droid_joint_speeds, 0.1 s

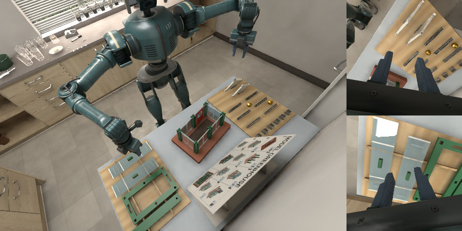R joints 86 61 -88 85 -91 89 -99, 498 -382 977, 0 1 -100, 83 56 0, 35. L joints 105 74 -87 118 102 -103 -14, 370 330 1092, 0 0 -100, 85 52 0, 40. Torso joints 427. Base. Camera 881 -300 1641, -55 20 -81, 51 85 -13

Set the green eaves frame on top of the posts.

[-0.06, -0.58, -0.35, -1.20, 0.09, -0.44, 0.36, 0.68, 0.01, 0.00, 0.01, 0.00, 0.01, -0.01, 0.00, 0.63, -0.005, 0.000, 0.000, 0.00]
